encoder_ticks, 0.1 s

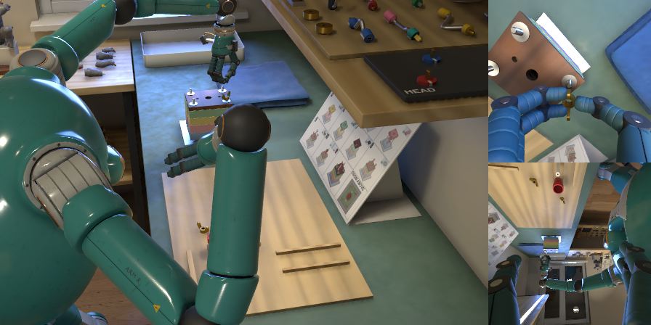R joints 41 66 39 128 131 -102 -105, 302 -243 332, 8 76 -64, -100 10 -1, 126, tips 0 -75 146, 12 74 147, -12 74 147. L joints 118 70 -107 54 -64 82 35, 613 439 156, -1 0 -100, 86 51 -1, 6, tips 0 14 129, 12 -10 130, -12 -9 130. Torso joints 416. Base. Camera -23 -1096 877, 35 78 -52, 91 -42 0
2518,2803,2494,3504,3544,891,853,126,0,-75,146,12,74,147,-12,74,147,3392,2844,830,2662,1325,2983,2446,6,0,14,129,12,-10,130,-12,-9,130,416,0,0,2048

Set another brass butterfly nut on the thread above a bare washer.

2517,2803,2493,3503,3544,891,853,126,0,-75,146,12,74,147,-12,74,147,3390,2847,829,2670,1321,2973,2451,0,0,10,127,12,-6,128,-12,-6,129,416,0,0,2048
